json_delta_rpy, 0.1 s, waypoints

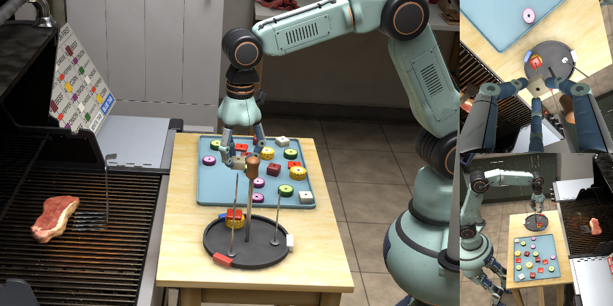R 414 281 1137, -3 3 -100, -73 69 4, 34, tips 0 -25 146, 22 12 146, -23 13 146. Base. Camera 18 1499 1832, 28 -83 -47, -94 -35 6

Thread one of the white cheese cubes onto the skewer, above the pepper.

{"arm": {"position": {"x": -0.3, "y": 0.1, "z": -32.6}, "rotation": {"roll": 0.1, "pitch": -0.3, "yaw": -0.6}, "grip": 0.14, "thumb": {"thumb_x": 0.0, "thumb_y": 4.9, "thumb_z": -1.7}, "index": {"index_x": -5.9, "index_y": -2.9, "index_z": -2.4}, "middle": {"middle_x": 7.5, "middle_y": -5.0, "middle_z": -3.0}}, "base": {"forward": -0.2, "left": 0.1, "turn_left": 0.0}}
